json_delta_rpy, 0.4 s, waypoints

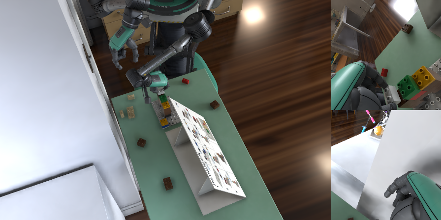R 633 -37 485, 20 16 -97, 61 -79 0, 29, tips 15 16 124, 15 77 125, 7 44 74, -10 40 66, -21 39 59. L 488 23 117, -23 -13 -97, 50 -87 0, 13, tips 16 -28 124, 16 -67 125, 6 -44 63, -10 -43 56, -22 -42 51. Base. Camera 1466 322 1546, -52 -15 -84, -15 98 -8

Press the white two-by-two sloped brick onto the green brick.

{"right": {"position": {"x": -0.2, "y": 0.1, "z": -0.5}, "rotation": {"roll": 0.3, "pitch": 0.0, "yaw": -0.4}, "thumb": {"thumb_x": 0.1, "thumb_y": 0.1, "thumb_z": 0.0}, "index": {"index_x": 0.1, "index_y": 0.5, "index_z": 0.0}, "middle": {"middle_x": 0.0, "middle_y": 0.0, "middle_z": 0.1}, "ring": {"ring_x": -0.1, "ring_y": -0.1, "ring_z": 0.0}, "little": {"little_x": -0.3, "little_y": 0.0, "little_z": -0.6}}, "left": {"position": {"x": 5.3, "y": 2.8, "z": -8.8}, "rotation": {"roll": 0.3, "pitch": 1.0, "yaw": -0.4}, "grip": 0.00, "thumb": {"thumb_x": 5.2, "thumb_y": -37.7, "thumb_z": -17.9}, "index": {"index_x": 5.4, "index_y": 39.0, "index_z": -18.8}, "middle": {"middle_x": 0.0, "middle_y": 0.4, "middle_z": 0.0}, "ring": {"ring_x": -0.2, "ring_y": 0.6, "ring_z": -0.2}, "little": {"little_x": 0.3, "little_y": 0.0, "little_z": -0.1}}, "base": {"forward": -0.1, "left": 0.1, "turn_left": 0.0}}
